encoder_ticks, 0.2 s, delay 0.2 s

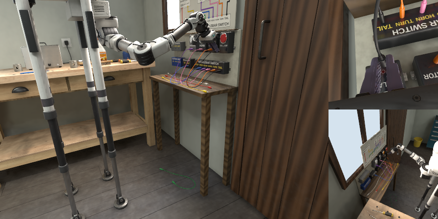R joints 82 71 -62 97 68 -79 7, 784 -351 989, 65 -2 -76, 5 100 1, 11. Torso joints 616. Base. Camera -112 -1271 1061, 46 82 -33, 86 -50 -5
2985,2859,1343,3146,2817,1153,2130,11,616,0,0,2048

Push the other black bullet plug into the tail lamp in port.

2966,2870,1348,3113,2822,1156,2112,0,616,0,0,2048
